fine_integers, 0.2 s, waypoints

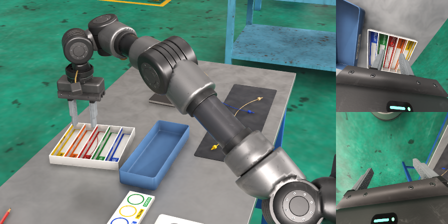R 525 -49 197, 0 0 -100, 0 100 0, 110. L 436 727 122, -1 0 -100, 15 99 0, 40. Base. Camera -668 478 745, 88 2 -47, 2 -100 0
52468,-4919,19728,-1,-31414,15,11000,43631,72686,12238,-2376,-31228,-32,3990,0,0,0

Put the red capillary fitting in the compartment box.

done
